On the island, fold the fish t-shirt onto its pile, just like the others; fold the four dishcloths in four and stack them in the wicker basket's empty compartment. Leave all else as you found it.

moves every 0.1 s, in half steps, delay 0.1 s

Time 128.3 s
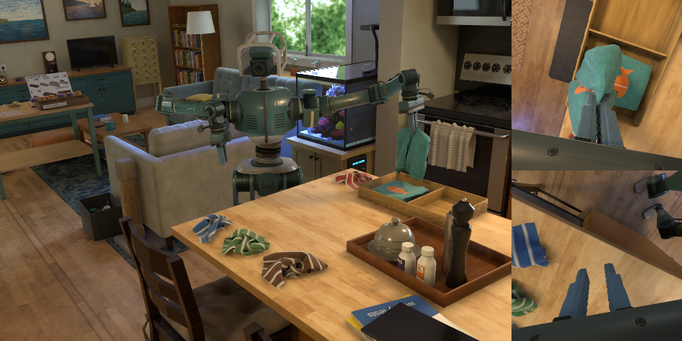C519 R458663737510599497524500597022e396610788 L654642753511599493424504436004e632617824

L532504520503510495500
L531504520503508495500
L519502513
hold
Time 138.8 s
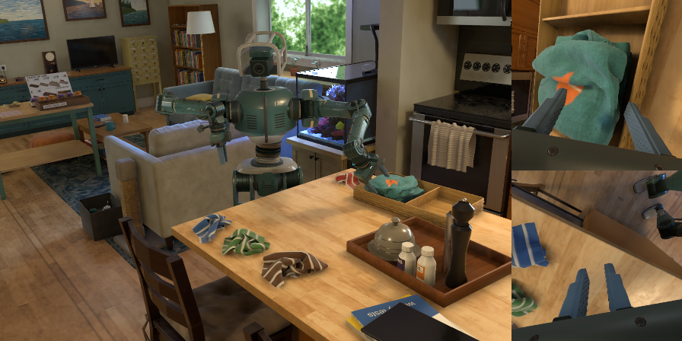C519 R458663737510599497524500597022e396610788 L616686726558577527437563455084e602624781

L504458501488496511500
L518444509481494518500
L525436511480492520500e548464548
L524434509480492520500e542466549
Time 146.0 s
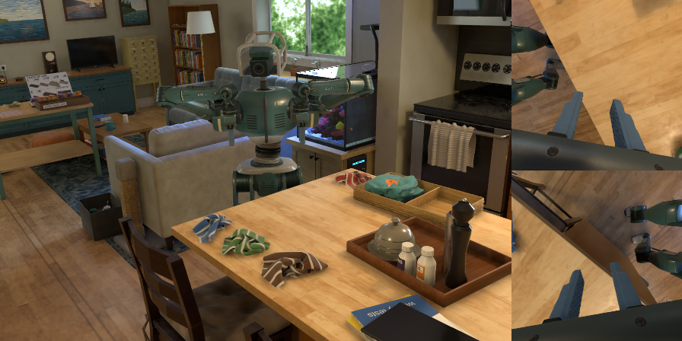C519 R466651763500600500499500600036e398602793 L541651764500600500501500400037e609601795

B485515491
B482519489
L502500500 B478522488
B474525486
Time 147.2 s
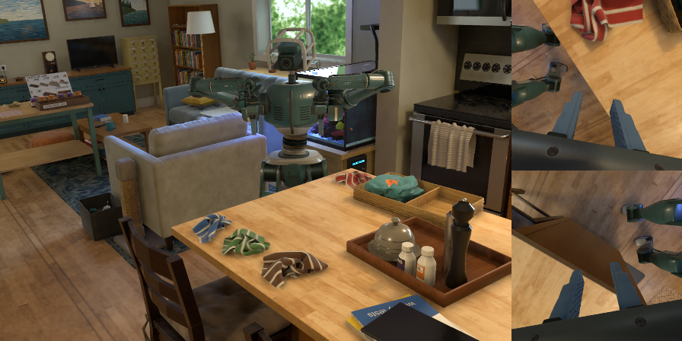C519 R493651806500600500514500599036e430602846 L567651795500600500486500401037e638601816

B463537479
B464536480
B466535480
B467533481
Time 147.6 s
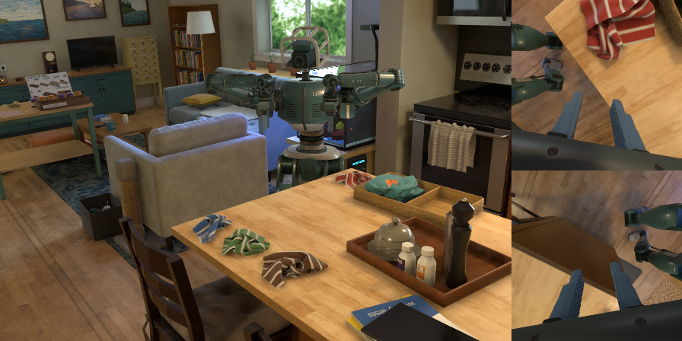C519 R506651823500600500520500598036e445602866 L579651807500600500480500402037e652601823

B470530483
B473527485
B476525486
B479521488
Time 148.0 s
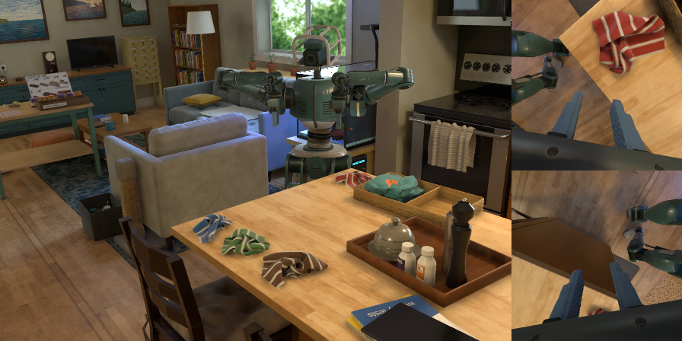C519 R517651835500600500525500597036e458602882 L589651816500600500475500403037e662601828

B482517490
B486513492
B491509495
B495505497
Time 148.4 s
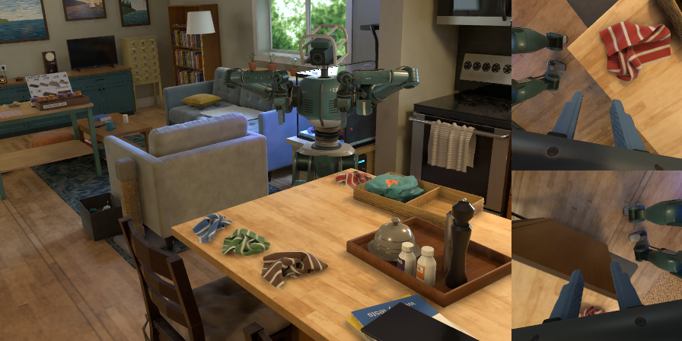C519 R522651841500600500528500596036e465602889 L594651820500600500473500404037e668601831

hold
B500503498
B499507495
B497512492
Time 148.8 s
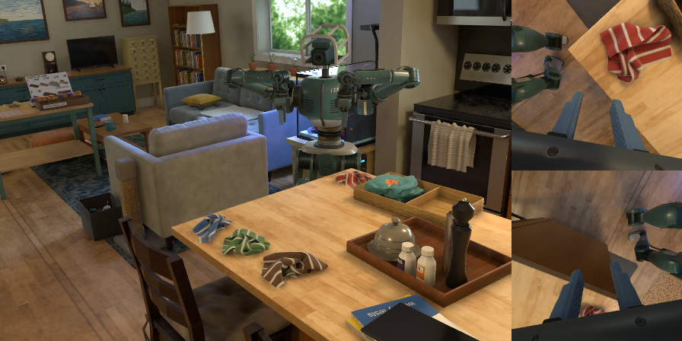C519 R523651841500600500528500596036e467602890 L595651820500600500472500404037e669601830

B496516489
B495519486
B495522484
B494525482
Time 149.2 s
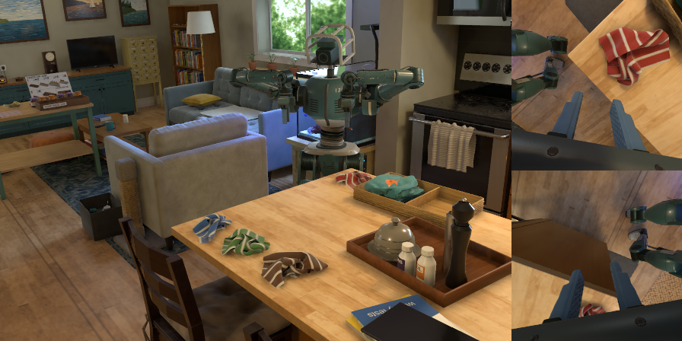C519 R528651844500600500532500595036e474602895 L599651819500600500468500405037e673601826

B494528480
B493531478
B493533477
B492535475
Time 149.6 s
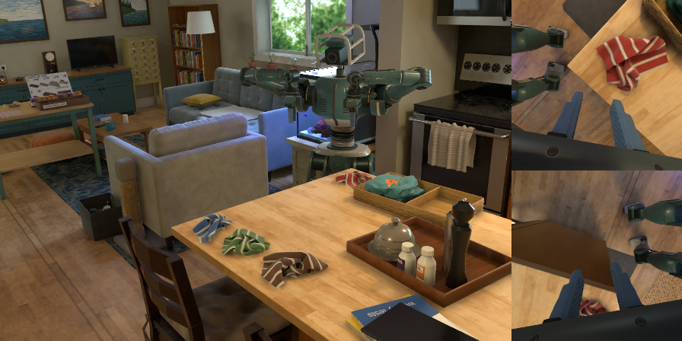C519 R537651846500600500539500592036e486602901 L606651817500600500462500408037e681601819

B492536474
B492537473
B492537473
B492537473
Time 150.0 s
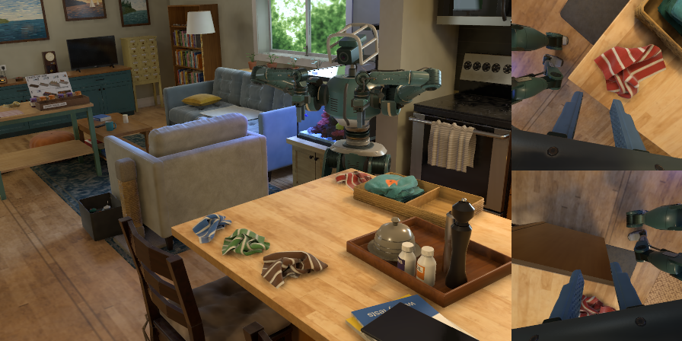C519 R548651849500600500546500589036e501602908 L614651815500600500454500411037e688601811

B492538473
B492537474
B492536475
B492534475
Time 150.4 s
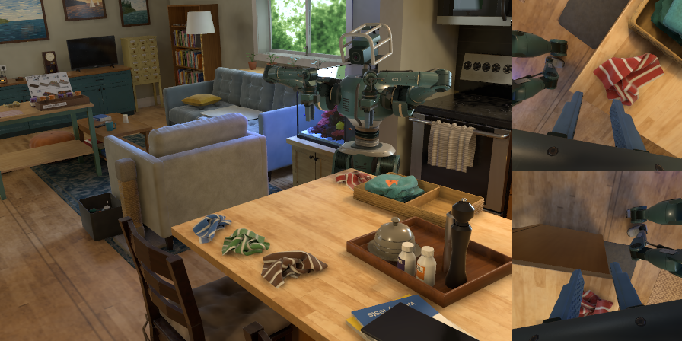C519 R559651851500600500553500585036e517602913 L622651811500600500447500415037e696601801

B493532476
B493530478
B494527481
B495525483
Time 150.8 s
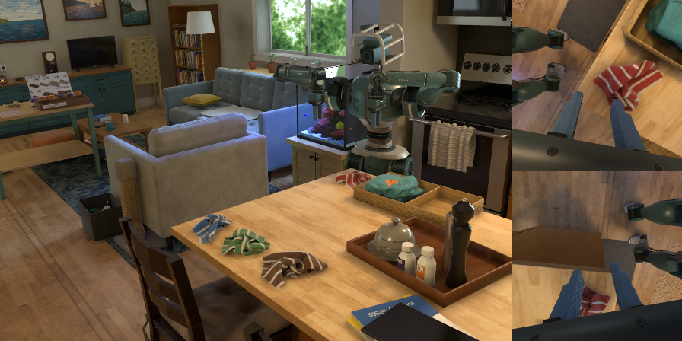C519 R568651852500600500559500581036e531602917 L629651808500600500442500419037e701601793

B495521485
B496518487
B497514490
B497510493
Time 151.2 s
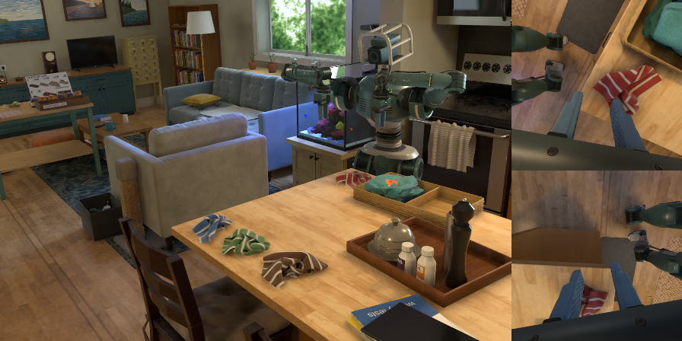C519 R574651852500600500562500578036e539602918 L632651805500600500438500421037e704601787

B498506495
hold
B501502499
B501504499
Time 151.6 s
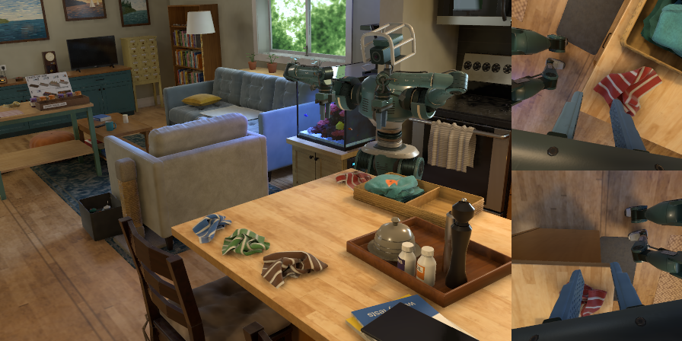C519 R575651852500600500563500578036e541602919 L633651805500600500438500422037e705601786

B501507498
B502510497
B503513496
B503516495
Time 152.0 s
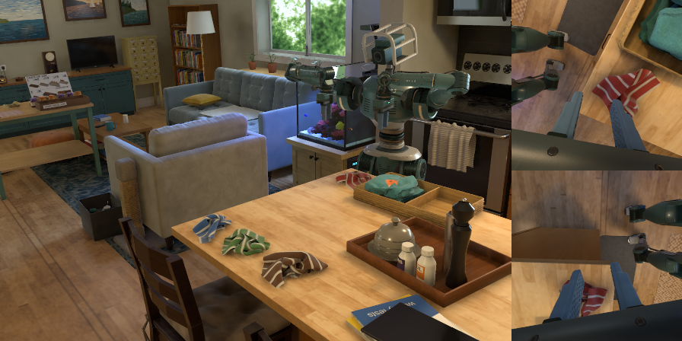C519 R577651850500600500563500577036e544602917 L635651802500600500437500422037e706601783

B503519493
B504522492
B505524492
B505526492
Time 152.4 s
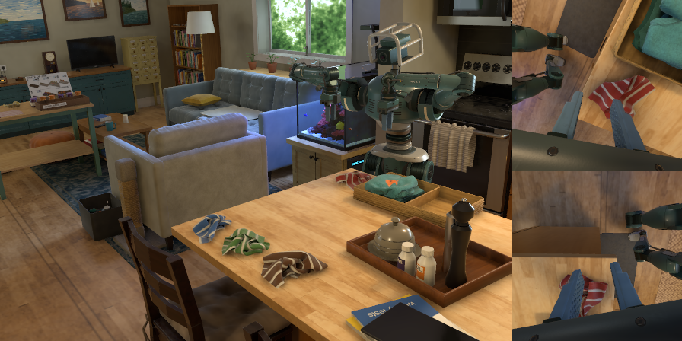C519 R582651844500600500565500576036e550602912 L639651795500600500435500424037e710601774

B506528491
B506530490
B506532489
B507533489
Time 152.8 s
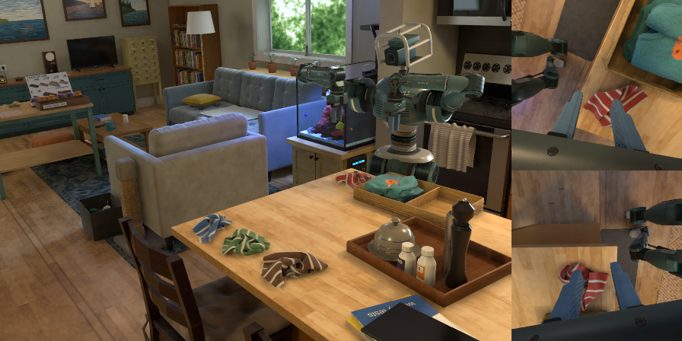C519 R589651836500600500567500574036e559602905 L644651786500600500433500426037e715601763

B507535488
B507536488
B508537488
B508537488
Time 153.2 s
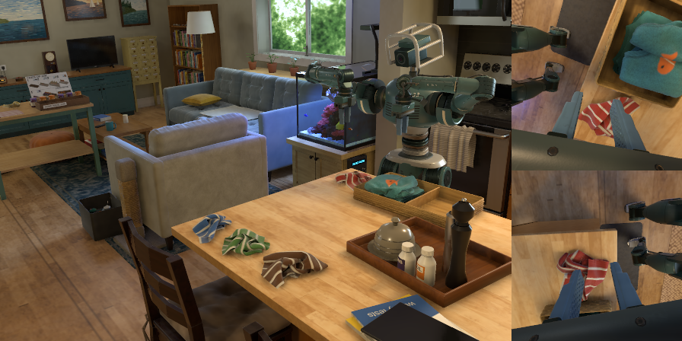C519 R597651826500600500570500571036e570602896 L650651774500600500430500428037e720601748

B508538487
B508538487
B508539487
B508539487
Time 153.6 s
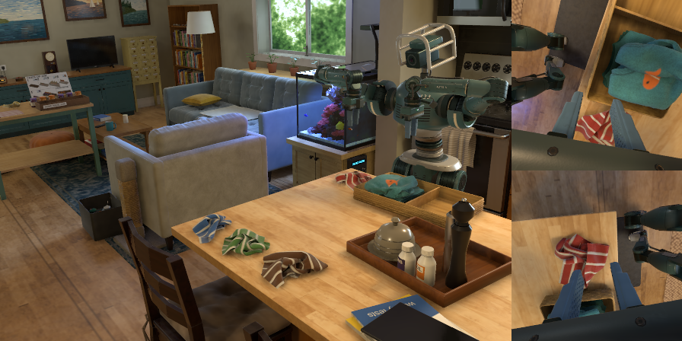C519 R605651816500600500573500568036e580602886 L656651761500600500427500431037e724601732

B508538487
B507537488
B507537488
B507535488
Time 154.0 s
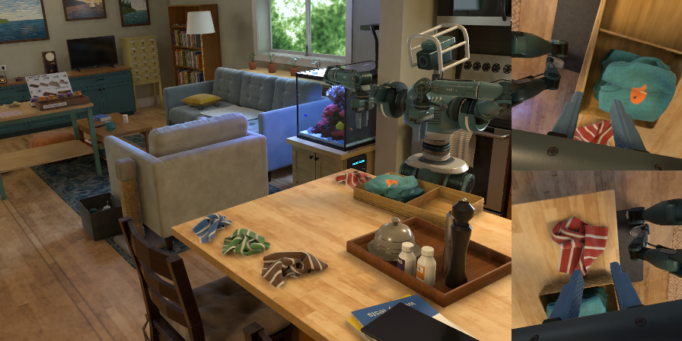C519 R612651805500600500576500566036e591602876 L661651748500600500425500434037e729601717

B507534488
B507533489
B507531490
B506529490
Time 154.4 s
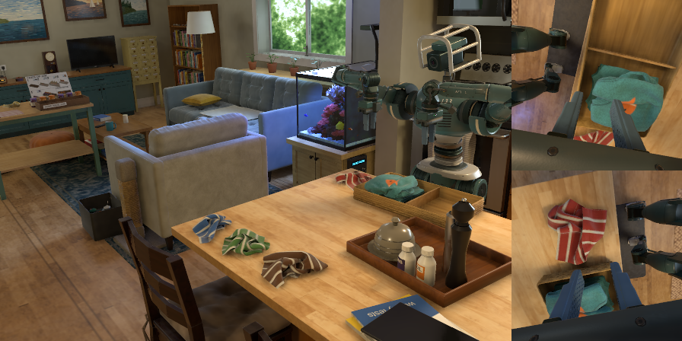C519 R618651795500600500578500563036e599602867 L665651736500600500423500437037e732601703

B505527491
B505525492
B505523493
B504520493
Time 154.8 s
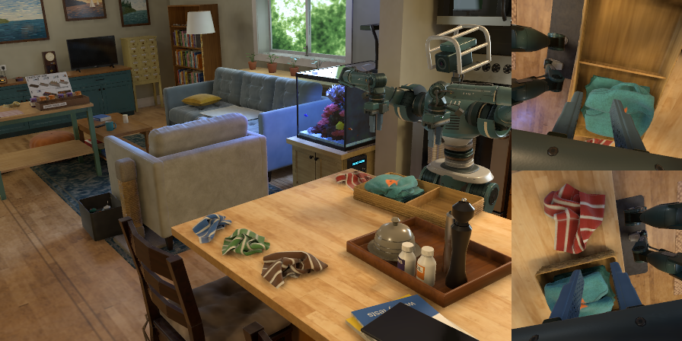C519 R623651787500600500579500561036e606602860 L668651727500600500421500439037e734601692

B503517494
B503514495
B502512496
B502509497
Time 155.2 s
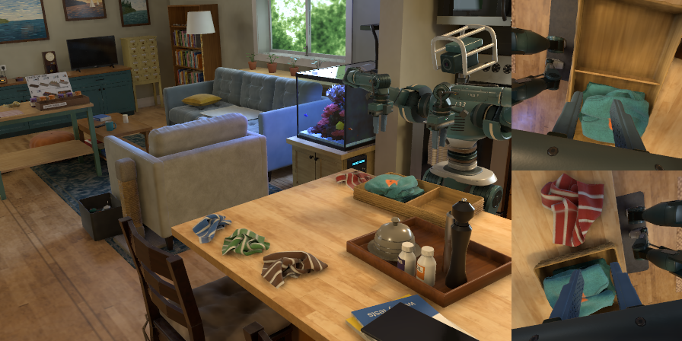C519 R625651782500600500580500560036e609602856 L670651722500600500420500440037e735601686

B501506498
B501503499
hold
hold
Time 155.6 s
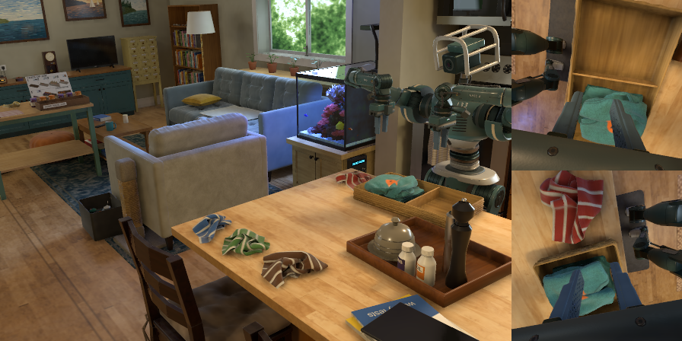C519 R626651781500600500581500559036e610602854 L670651721500600500420500440037e735601684

hold
hold
R507528486489498506500 L489526518498502511500
R515558473480498512500 L478554535494502524500
R519568470478498514500 L476564541493502528500
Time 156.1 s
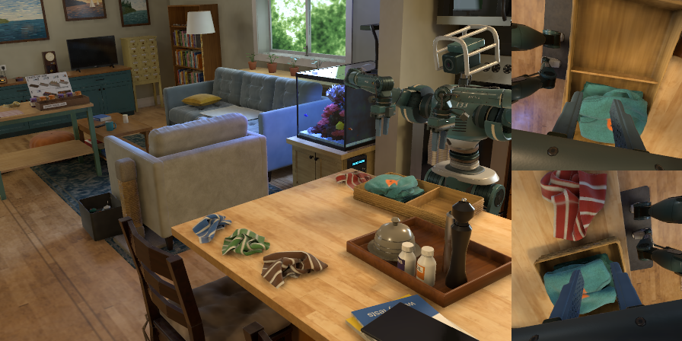C519 R628657778495600492580508560036e609604855 L668657725492600498420492441037e734602684

R519566470476498515500 L476562541495504527500
R520566468474498515500e492518491 L478562543495504527500e478510500
R518566468476498513500e493516485 L476560543495504527500e470508504
R519564470476498513500 L476560543495504527500
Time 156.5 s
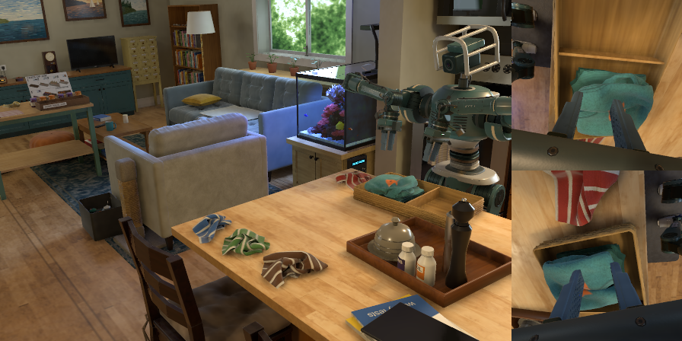C519 R632672772485596475577527558036e607608852 L662671734471596493422472444037e728605684

R519564470476498515500 L478560541495504527500
R520564469476496515500 L478558543495504527500
R519558470476496513500 L479554541497502525500
R511534482485498507500 L487532525499502515500
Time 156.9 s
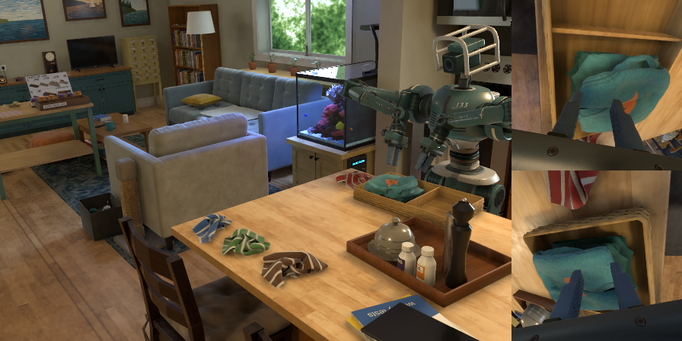C519 R637686765476588458572545553036e605616844 L658684743453588490428455447037e717611686

L496510509499500506500
hold
hold
hold
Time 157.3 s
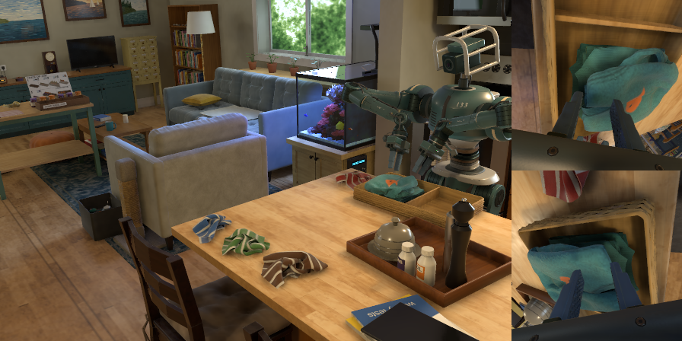C519 R637687764476587456571547552036e605617843 L657685744451586490429453448037e715613686

hold
L498498498
hold
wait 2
R500510498 L498512498502500498500
